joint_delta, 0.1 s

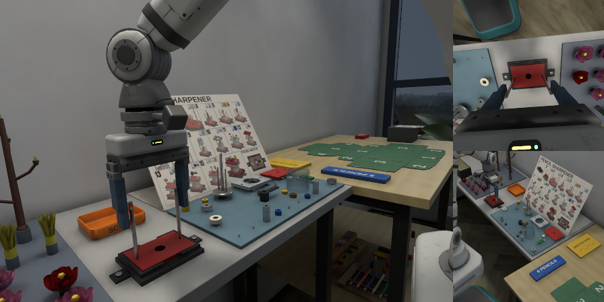R joints -25 22 108 0 50 35, 508 206 84, 0 0 -100, 18 98 0, 92. Torso joints 390. Camera 184 458 245, 57 -80 -19, -82 -58 -5

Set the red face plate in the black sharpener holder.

R500494497500508500506
